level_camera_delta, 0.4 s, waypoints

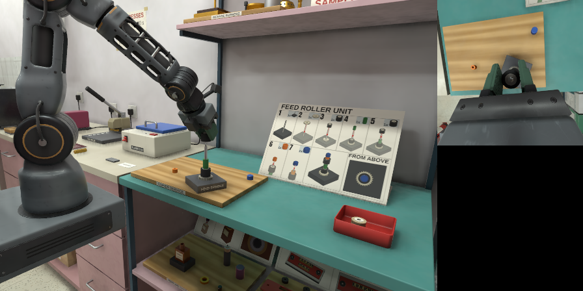R -31 159 835, 35 77 53, 84 -1 -54, 31. Base. Camera 1208, 0 23 97, 100 -2 0

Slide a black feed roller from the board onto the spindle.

R499523499500501500469 B500500500
